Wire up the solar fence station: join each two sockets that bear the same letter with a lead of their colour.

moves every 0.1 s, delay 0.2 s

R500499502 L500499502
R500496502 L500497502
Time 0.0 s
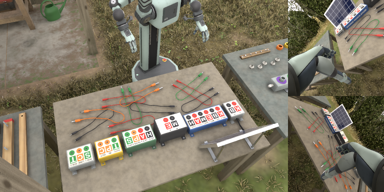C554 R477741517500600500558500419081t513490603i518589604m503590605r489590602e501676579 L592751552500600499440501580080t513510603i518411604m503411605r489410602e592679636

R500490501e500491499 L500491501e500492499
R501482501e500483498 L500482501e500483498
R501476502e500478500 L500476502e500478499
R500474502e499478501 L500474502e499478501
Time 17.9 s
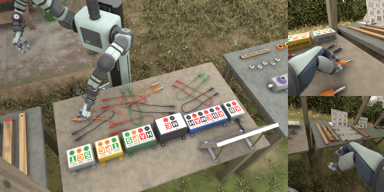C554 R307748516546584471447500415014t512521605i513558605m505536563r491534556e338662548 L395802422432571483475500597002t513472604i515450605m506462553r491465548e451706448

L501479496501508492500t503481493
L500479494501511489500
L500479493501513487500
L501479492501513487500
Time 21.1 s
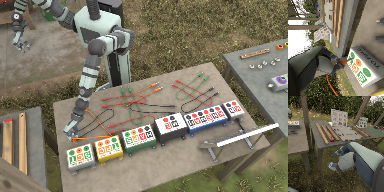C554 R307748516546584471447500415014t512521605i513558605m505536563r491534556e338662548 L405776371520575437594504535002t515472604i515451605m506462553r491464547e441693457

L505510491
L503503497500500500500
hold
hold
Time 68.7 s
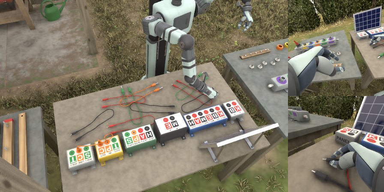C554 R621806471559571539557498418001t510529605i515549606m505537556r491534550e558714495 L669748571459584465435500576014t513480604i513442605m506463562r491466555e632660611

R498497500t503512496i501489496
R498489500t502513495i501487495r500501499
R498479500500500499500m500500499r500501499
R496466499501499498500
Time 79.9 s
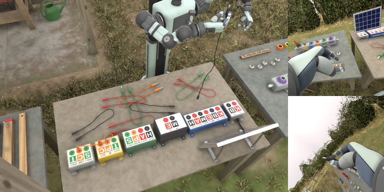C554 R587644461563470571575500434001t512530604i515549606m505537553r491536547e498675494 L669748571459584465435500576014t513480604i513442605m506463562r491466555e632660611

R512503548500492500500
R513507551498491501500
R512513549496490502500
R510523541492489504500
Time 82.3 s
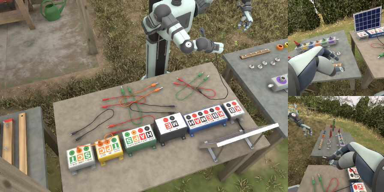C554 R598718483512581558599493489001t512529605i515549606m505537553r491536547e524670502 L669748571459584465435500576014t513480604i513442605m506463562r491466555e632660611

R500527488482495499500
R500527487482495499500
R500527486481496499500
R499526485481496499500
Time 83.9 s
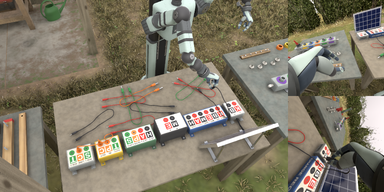C554 R601764448521588458596488525001t512529605i515549606m505537553r491536547e548682504 L669748571459584465435500576014t513480604i513442605m506463562r491466555e632660611

R505537474488498495500
R506534478
R506527485498500499500t503515495i501484494
R503514493t503513496i501486495
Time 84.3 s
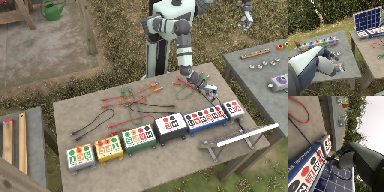C554 R603779436529576442594487531001t512529605i515549606m505537553r491536547e549697494 L669748571459584465435500576014t513480604i513442605m506463562r491466555e632660612

Ri501487495
hold
hold
hold
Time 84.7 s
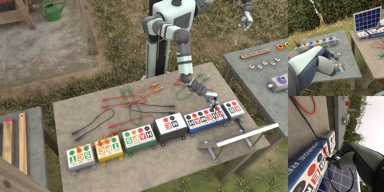C554 R604784433529576442594487531001t512529605i515548606m505537553r491536547e549701492 L669748571459584465435500576014t513480604i513442605m506463562r491466555e632660612

hold
hold
R499499500
hold
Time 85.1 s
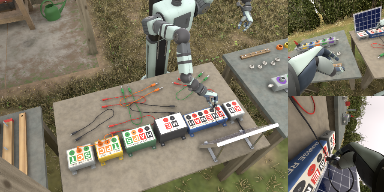C554 R605784433529576442594487531001t512529605i515548606m505537553r491536547e549701492 L669748571459584465435500576014t513480604i513442605m506463562r491466555e632660612

hold
R498502500497500499500
R498504501493500498500
R498505502492500498500
R498504502492500498500
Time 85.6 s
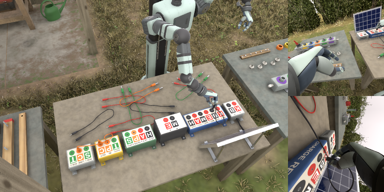C554 R604785433530572438594487531001t512529605i515548606m505537553r491536547e550702492 L669748571459584465435500576014t513480604i513442605m506463562r491466555e632660612

hold
hold
hold
R498499500498500499500
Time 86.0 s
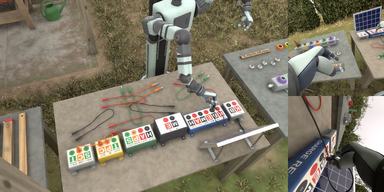C554 R604786433531567433594488532001t512529605i515548606m505537553r491536547e551703492 L669748571459584465435500576014t513480604i513442605m506463562r491466555e632660612

R498500500497500498500
R499501501t502513496i501489496
R499502500
R499504500
R498505501
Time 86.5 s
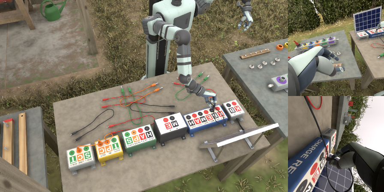C554 R604786433533565431594488533001t512529605i515548606m505537553r491536547e551704492 L669748571459584465435500576014t513480604i513442605m506463562r491466555e632660612

hold
Rt503514495i501486495
Rt504517494i502484493
Rt504519493i503482492
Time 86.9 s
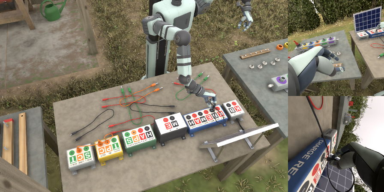C554 R604787433533565431594487533001t511529605i514548606m505537553r491536547e551705492 L669748571459584465435500576014t513480604i513442605m506463562r491466555e632660611

Rt504520492i503480491
Rt505523491i504478490
Rt504516494i503485494
Rt503512496i502489496
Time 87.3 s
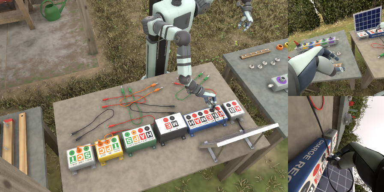C554 R604788433532565431594488533000t511530605i514548605m505537553r491536547e551705492 L669748571459584465435500576014t513480604i513442605m506463562r491466555e632660611

hold
R499500500
R498500500499500498500
R497501502496500495500
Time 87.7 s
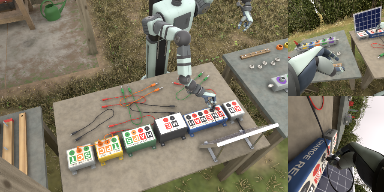C554 R604788433533565431594488533001t511529605i514548606m505537553r491536547e551705492 L669748571459584465435500576014t513480604i513442605m506463562r491466555e632660612

R497501502496500495500
R498502501498500496500
R498502500500500497500
R498502500501500497500t503513496i501487495
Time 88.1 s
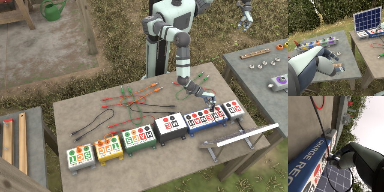C554 R604788433536560429593484533001t511529605i514548606m505537553r491536547e550707490 L669748571459584465435500576014t513480604i513442605m506463562r491466555e632660612

R498502500501500497500t503515495i501485494
R498503500501500498500t504517494i503483493
R499503500501500498500t505520493i504481492
R499500500t504521491i502479490
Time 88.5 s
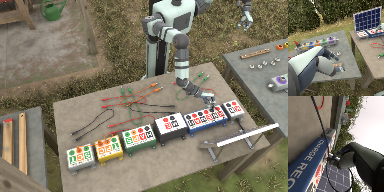C554 R604789433539559429592480533001t510529605i513548606m505537553r491536547e549709489 L669748571459584465435500576014t513480604i513442605m506463562r491466555e632660611

Rt505522491i498479489
Rt507519492i503482491
R499497500t507517494i502484493
Rt507515494i502487494
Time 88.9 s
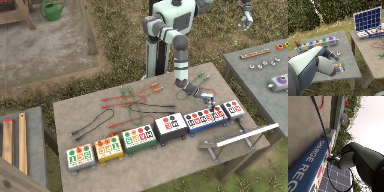C554 R604789433539560430592478533000t509531604i515547605m505537553r491536547e549709489 L669748571459584465435500576014t513480604i513442605m506463562r491466555e632660612

Rt507518493i503485493
Rt506520492i502482492
Rt502511497i500491497
R498500501t499499500i498499500
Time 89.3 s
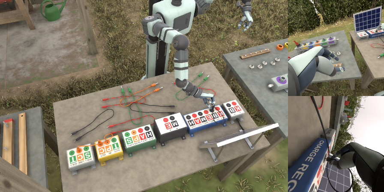C554 R604789433539559430592478533000t511530604i516546605m505537553r491536547e549709489 L669748571459584465435500576014t513480604i513442605m506463562r491466555e632660612

R498501500i499502500
Rt499497500i500502500
R499499499499500503500t500498500i500503500
R500497499497500509500t500497500
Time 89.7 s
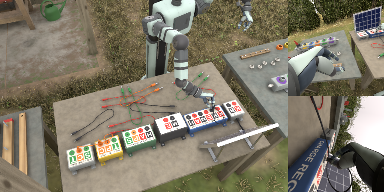C554 R603789434539559430592478533000t511530604i515546605m505537553r491536547e549709489 L669748571459584465435500576014t513480604i513442605m506463562r491466555e632660611

R500495500495500513500t500494500i499507500
R499494500495500514500t501495500i498509500m500499504r500499504
R499494499495500514500i498508500m500500505r500498505
R499494500495500514500i498503500m500500505r500498506
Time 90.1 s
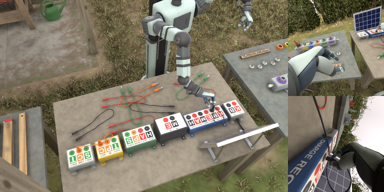C554 R604788433531560427594493534006t511526604i515551605m505537553r491536547e553703494 L669748571459584465435500576014t513480604i513442605m506463562r491466555e632660611

R500494500495500513500t501500500i499499500m500500502r500499504e506487512
R500494500495500513500m500500502r500499503e502487509
R499495500497500511500m500500502r500500502e501491506
hold
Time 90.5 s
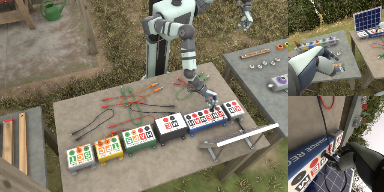C554 R604785432519560422593514533010t512524604i513556605m505537558r491534554e556697500 L669748571459584465435500576014t513480604i513442605m506463562r491466555e632660611

R499499500499500501500m500500502
Rm500500502
hold
R499499501t500503500i500497500m500500502
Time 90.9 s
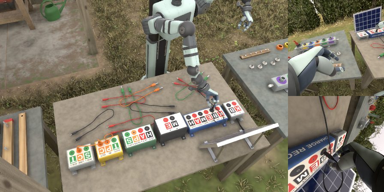C554 R604784432514559421592522533009t512524604i513555605m505537560r491534555e557696501 L669748571459584465435500576014t513480604i513442605m506463562r491466555e632660611

R499498501t500504500i500496500e497499497
R500497501t500504500i500496500e496498497
Rt501504500i501495500
Rt501504500i501496500
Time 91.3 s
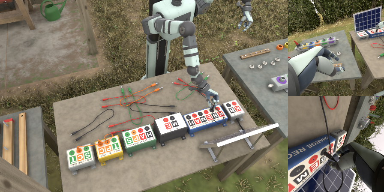C554 R604784432514559421592522533005t512527604i513553605m505536562r491534555e556696500 L669748571459584465435500576014t513480604i513442605m506463562r491466555e632660611

Rt500504500i500495500
Rt500504500i500495500
Rt500504500i500500499
Rt500505498i501494497
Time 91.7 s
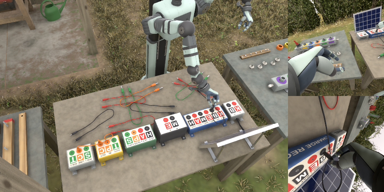C554 R604784432514559421592522533000t513531604i513549606m505536562r491534555e556696500 L669748571459584465435500576014t513480604i513442605m506463562r491466555e632660611

Rt501513496i502486495m500500497r500500498e496501495
R498502501t502515494i503483494
R497505501t501509497i502489497r500500498
R497508501t501508497i502491497m500500497r500500498
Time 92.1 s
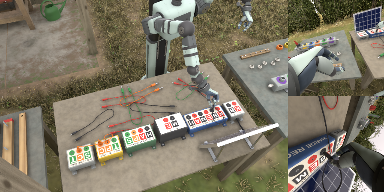C554 R604784432514559421592522533000t513532604i513547605m505537561r491534554e555695499 L669748571459584465435500576014t513480604i513442605m506463562r491466555e632660611

R497511500t501509497i502490497r500500498
R496513500t501508498i501492498m500500497r500500498
R495515499r500500498
R494516498r500501499
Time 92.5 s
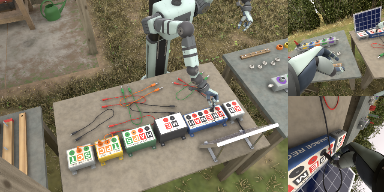C554 R604785433515558420592521533000t512531604i514546605m505537557r491534552e555697499 L669748571459584465435500576014t513480604i513442605m506463562r491466555e632660611

R493517498i501492497
R492518497t502509497m500500501
R491518497r500500501
R492515497
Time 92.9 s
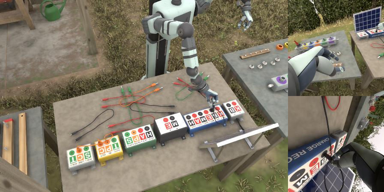C554 R604786433516557420592520533000t511531605i514545606m505537556r491535550e555698498 L669748572459584465435500576014t513480604i513442605m506463562r491466555e632660611

R494510497
R496505497
R498500498
R498498498
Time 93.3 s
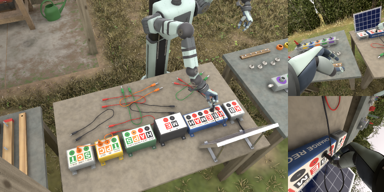C554 R604786433516558420592521533000t511532604i513546606m505537557r491535551e555698498 L669748571459584465435500576014t513480604i513442605m506463562r491466555e632660611

hold
hold
hold
hold
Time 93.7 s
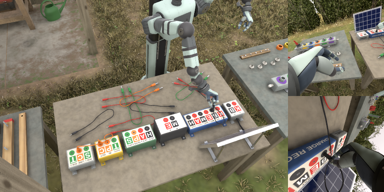C554 R604786433515559421592521533000t512532604i513546606m505537557r491535551e555697499 L669748571459584465435500576014t513480604i513442605m506463562r491466555e632660611

R499499500500500500500
hold
hold
hold
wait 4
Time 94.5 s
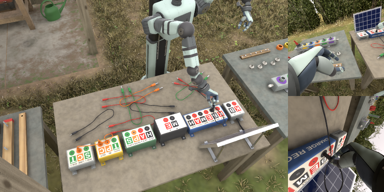C554 R604786433514560421592522533000t513533604i514546606m505537558r491535551e555696499 L669748571459584465435500576014t513480604i513442605m506463562r491466555e632660611

Rm500500501
Rt500502499i500497499m500500502r500499501
Rt500494500i500506500m500501503r500499503
Rt500489500i499511500m500501503r500499504
Rt500488500i499511499m500500502
Rt500492500i499508500
R499500502t500497500i500503500m500500501
Rm500500501
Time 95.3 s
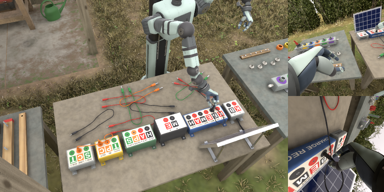C554 R604786433514559421592522533012t513522604i513556605m505537561r491534555e555696499 L669748571459584465435500576014t513480604i513442605m506463562r491466555e632660611

hold
hold
R498498501
R496492506e495491501
R495485512501500500500e491483502
